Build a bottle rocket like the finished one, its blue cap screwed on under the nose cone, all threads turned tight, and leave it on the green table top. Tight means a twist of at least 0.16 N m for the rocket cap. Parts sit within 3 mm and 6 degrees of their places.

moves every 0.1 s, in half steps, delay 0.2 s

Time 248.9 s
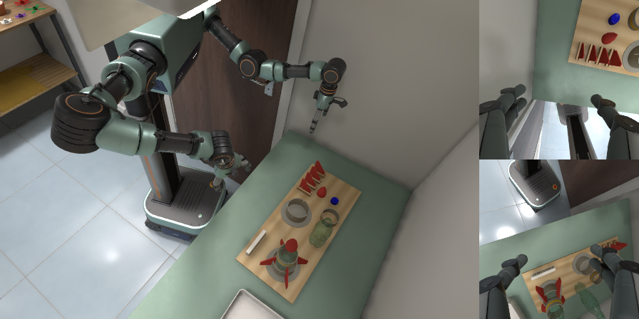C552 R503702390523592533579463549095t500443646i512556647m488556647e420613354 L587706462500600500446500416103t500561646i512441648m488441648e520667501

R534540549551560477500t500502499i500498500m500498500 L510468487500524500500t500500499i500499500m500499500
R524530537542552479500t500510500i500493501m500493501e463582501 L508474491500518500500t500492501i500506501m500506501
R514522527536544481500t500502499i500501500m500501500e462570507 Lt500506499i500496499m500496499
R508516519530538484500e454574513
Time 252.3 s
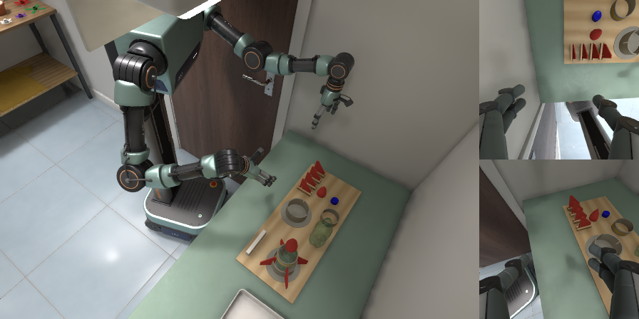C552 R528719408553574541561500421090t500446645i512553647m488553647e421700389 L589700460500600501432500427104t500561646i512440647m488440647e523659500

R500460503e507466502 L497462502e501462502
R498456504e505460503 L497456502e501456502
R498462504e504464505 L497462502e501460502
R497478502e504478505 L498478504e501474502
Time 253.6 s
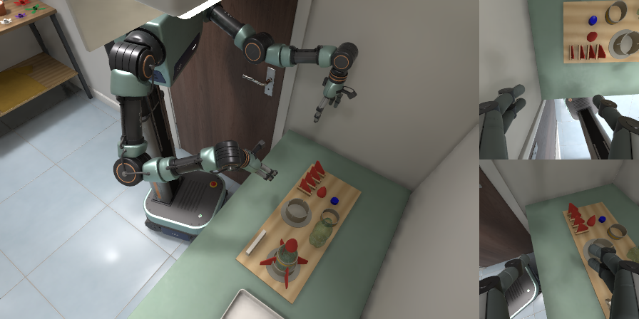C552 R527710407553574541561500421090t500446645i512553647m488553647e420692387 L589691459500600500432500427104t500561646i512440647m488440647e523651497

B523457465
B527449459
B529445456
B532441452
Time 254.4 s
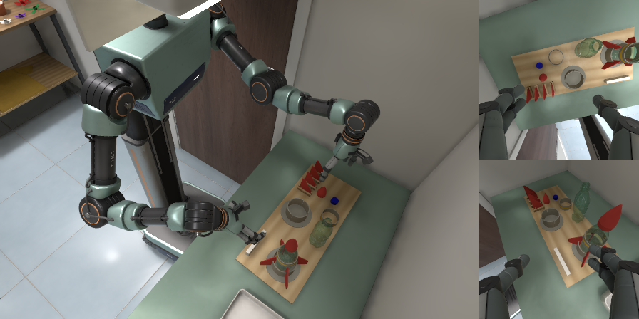C552 R509710336561574527540500408090t500446645i512553647m488553647e401691345 L581691372500600500416500446104t500561646i512440647m488440647e527651428

B522459466
B518468474
L502498509 B511480483
B505491492
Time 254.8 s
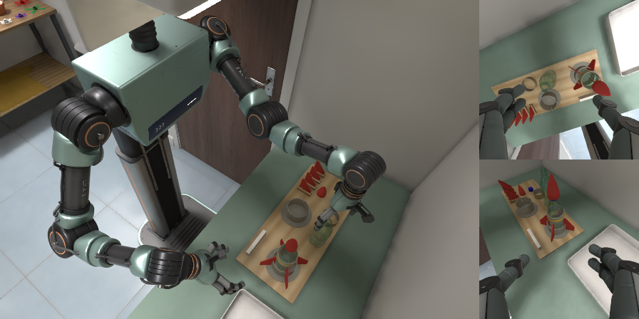C552 R497710311564574521531500405090t500446645i512553647m488553647e390692329 L572691339500600501411500454104t500561646i512440647m488440647e523651398

hold
hold
hold
hold
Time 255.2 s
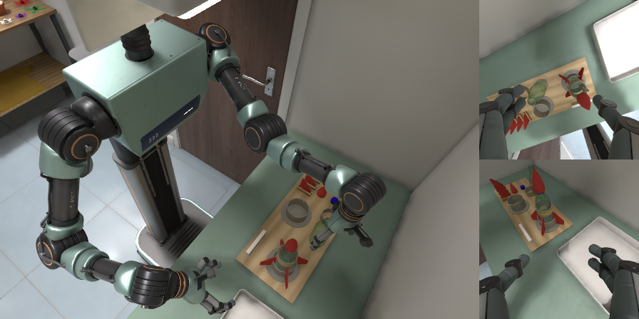C552 R494710306564574520529500404090t500446645i512553647m488553647e389692327 L570691333500600500410500456104t500561646i512440647m488440647e523652395

hold
hold
hold
hold
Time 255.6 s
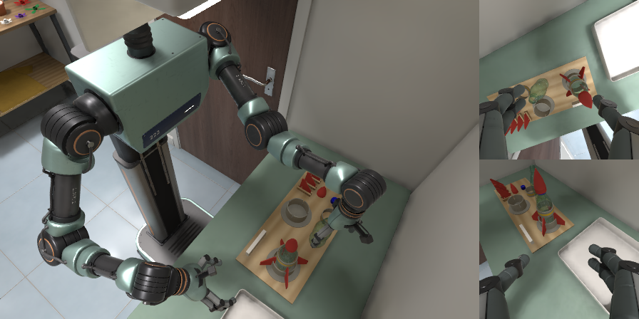C552 R495710306564574520529500404090t500446645i512553647m488553647e388691327 L570691333500600500410500456104t500561646i512440647m488440647e523651395

hold
hold
L503514523497500500500
L506532546496500498500
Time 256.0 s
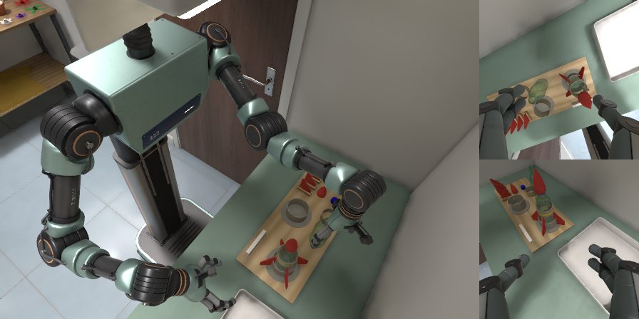C552 R495710306564574519529500404090t500446645i512553647m488553647e388691327 L570691333500600500410500456104t500561646i512440647m488440647e523651395

L508552571493500498500
L506558585493500498500
L501566591493500498500
L494568592492500496500
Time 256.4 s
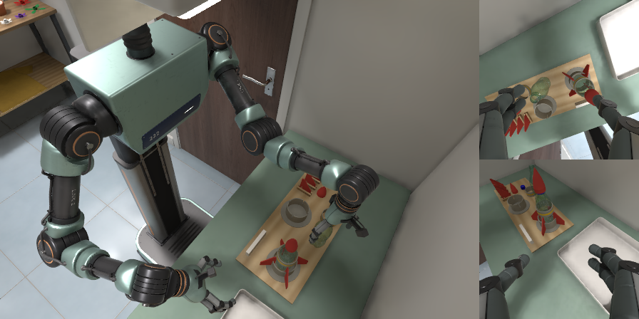C552 R495710306564574520529500404090t500446645i512553647m488553647e388691327 L572699343501600496410499456104t500561646i512440647m488440647e519668402

L488570591493500495500
L484566589495500497500
L481566589493500498500
L480566590493500498500
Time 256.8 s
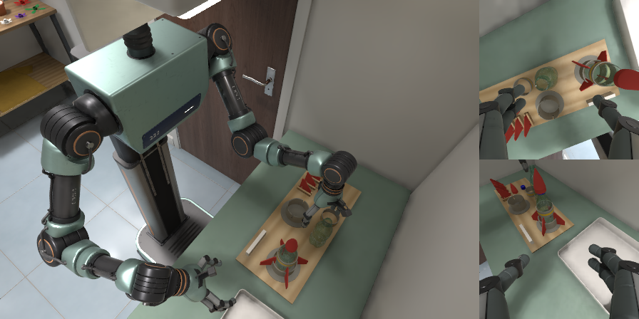C552 R495710306564574520529500404090t500446645i512553647m488553647e388691327 L570713361504600491410500456104t500561646i512440647m488440647e510686417

L479564589495500497500
L479562589495500497500
L483550572495500497500
L488536553
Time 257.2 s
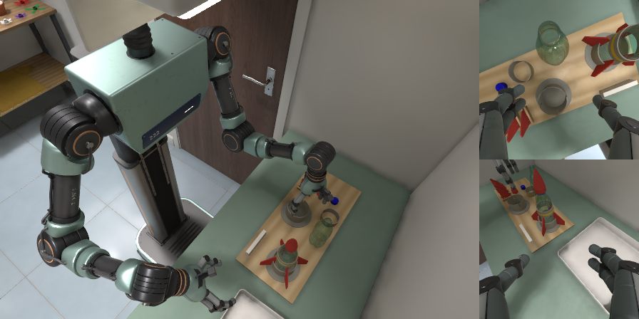C552 R495710306564574520529500404090t500446645i512553647m488553647e389692327 L566727380506599486410500456104t500561646i512440647m488440647e502698436

L493518526499500498500
hold
L498498501
hold
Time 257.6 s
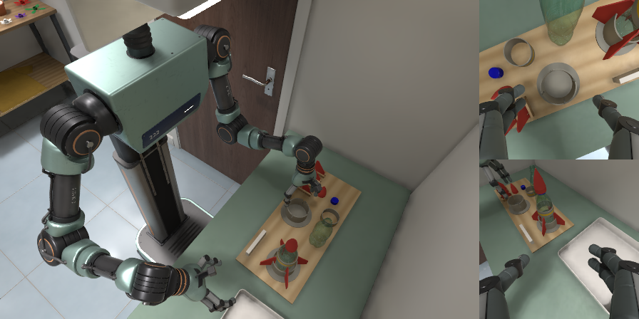C552 R495710306564574520529500404090t500446645i512553647m488553647e389692327 L564734389508598484410500456104t500561646i512440647m488440647e499701444

L500500503
L504518502
L506538501
L504552499
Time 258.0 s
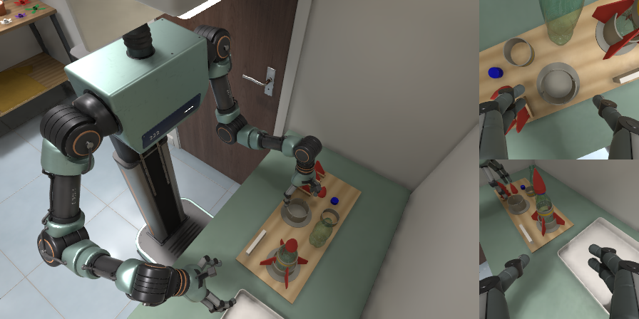C552 R495710306564574520529500404090t500446645i512553647m488553647e389692327 L564734389508598484410500456104t500561646i512440647m488440647e499701444

L502558499
L502560499
L500558500
L500544500
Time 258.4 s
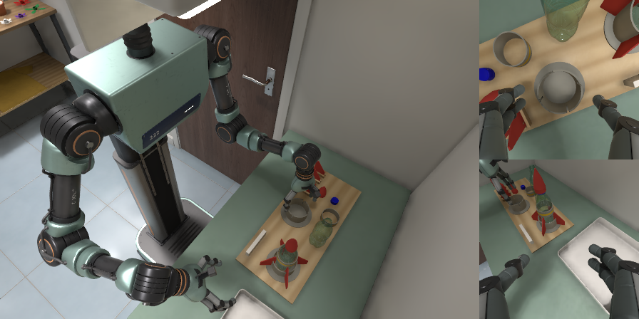C552 R495710306564574520529500404090t500446645i512553647m488553647e389692327 L565746388507599485410500456104t500561646i512440647m488440647e498701445

L498530501
L498514501
L498504501
hold
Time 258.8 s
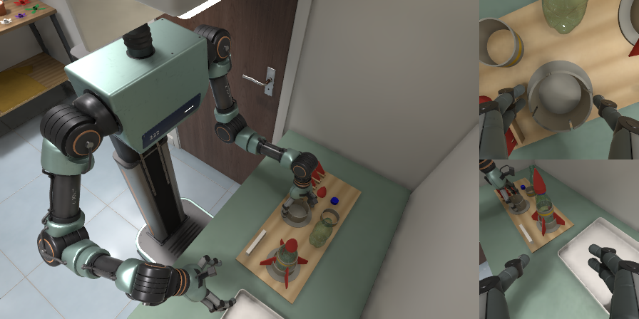C552 R495710306564574520529500404090t500446645i512553647m488553647e389692327 L565755388507599485410500456104t500561646i512440647m488440647e498701446

Lt500495500i500503500m500503500
Lt500487500i500511500m500511500
Li500511500m500511500
Li500511500m500511500
Lt500496500i500511500m500511500
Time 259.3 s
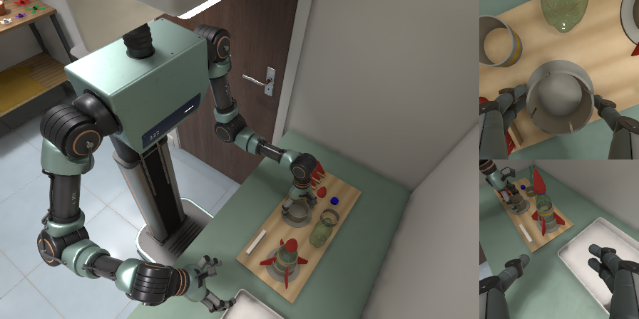C552 R495710306564574520529500404090t500446645i512553647m488553647e389692327 L565755388508598484410500456091t500554646i512446647m488446647e498701446

Lt500506500i500499500m500499500
Lt500500501i500502500m500502500
Lt500491501i500506500m500505500
L498496501t500482499i500516499m500516499
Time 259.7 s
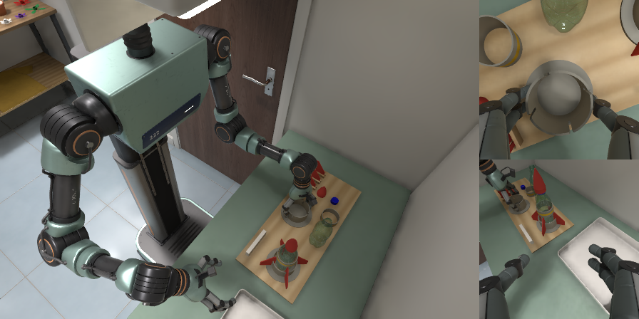C552 R495710306564574520529500404090t500446645i512553647m488553647e389692327 L565755388508598484410500456083t500553646i512452647m488452647e498701446

L498478501
L495460507t500484498i500517498m500516498
L480462529t500483499
L464476557500496500500t500483499i500515499
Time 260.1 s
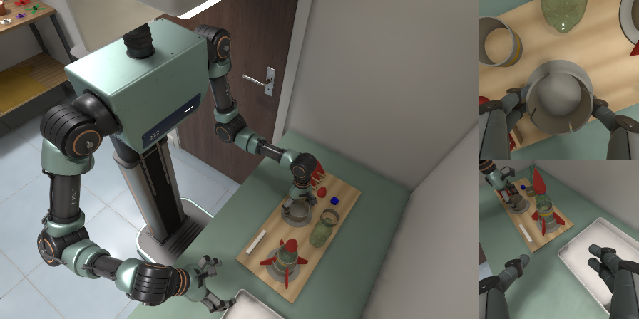C552 R495710306564574520529500404090t500446645i512553647m488553647e389692327 L565752388508598484410500456078t500550646i512455647m488455647e498701446

L455490579i500514499m500513499
L454496590498496501500
L459502596498494501500
L467504600500494500500
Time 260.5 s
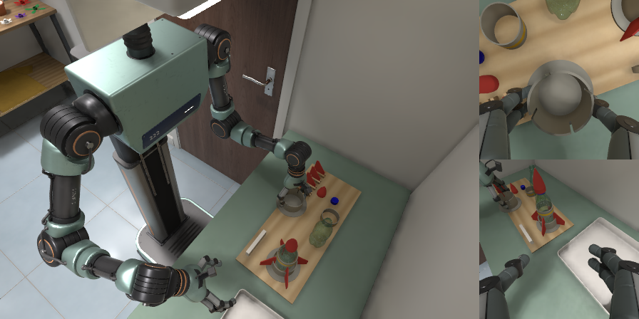C552 R494710306564574520529500404090t500446645i512553647m488553647e389692327 L558748400508598484411500454077t500550646i512456646m488456646e490703461

L478506601500494500500
L487508602
L498510601500496500500
L508510596500494500500
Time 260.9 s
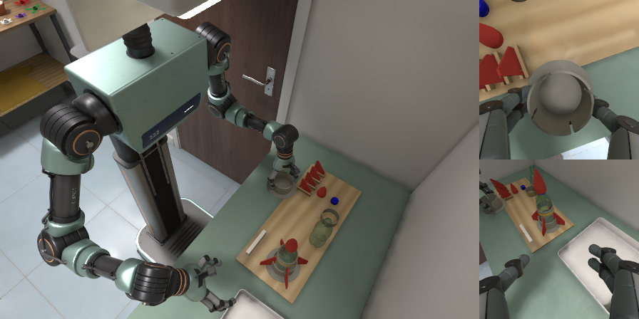C552 R495710306564574520529500404090t500446645i512553647m488553647e389692327 L551749421509598484413500450077t500550646i512456646m488456646e490697489

L514508581
L515506554501498502500
L511502530
hold
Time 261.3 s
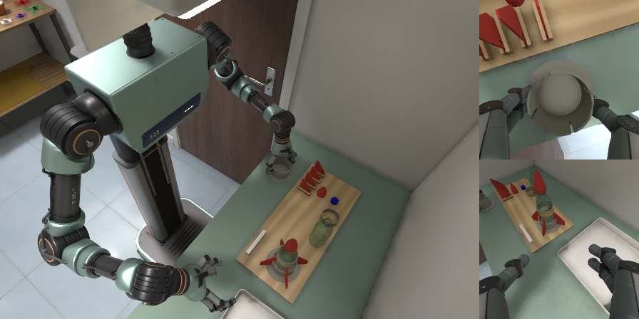C552 R495710307564574519529500404090t500446645i512553647m488553647e389692327 L553751439509598485415500448077t500550646i512456646m488456646e499683510

hold
hold
hold
hold
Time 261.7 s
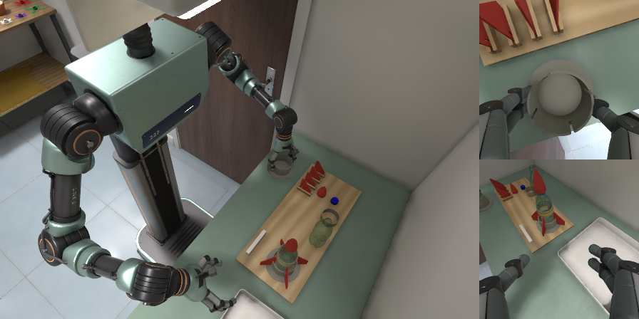C552 R495710306564574520529500404090t500446645i512553647m488553647e389692327 L554751441509599485415500447077t500550646i512456646m488456646e500681511

L497500500
hold
hold
hold
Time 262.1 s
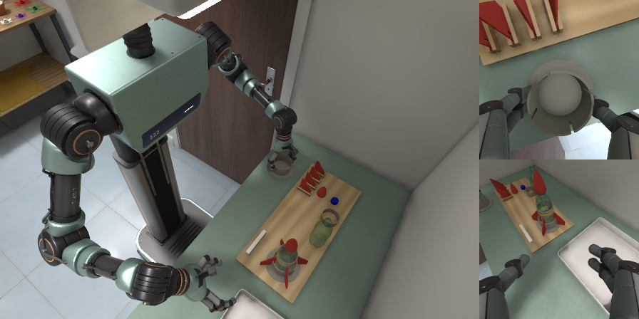C552 R495710306564574519529500404090t500446645i512553647m488553647e389692327 L554752441509599485415500447077t500550646i512456646m488456646e499682511

L498510501499500498500
L498524501
L498526501
L498518501
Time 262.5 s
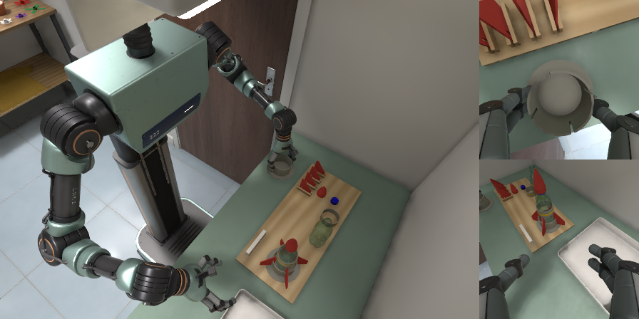C552 R495710306564574519529500404090t500446645i512553647m488553647e389692327 L554754441509598485415500447077t500550646i512456646m488456646e498683510

L498508501
hold
hold
Lt500491500i500507500m500507500
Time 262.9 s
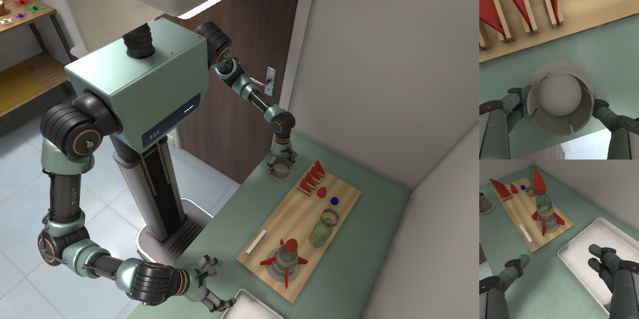C552 R495710306564574519529500404090t500446645i512553647m488553647e389692327 L554757441509598485415500447080t500552646i512455647m488455646e496685508

Lt500501500i500501500m500501500
Lt500502500i500499500m500499500
Lt500503500i500497500m500497500
Lt500503500i500496500m500496500
Lt500505500i500491500m500491500
Lt500504500
Lt500501500i500495500
Lt500499500m500498500
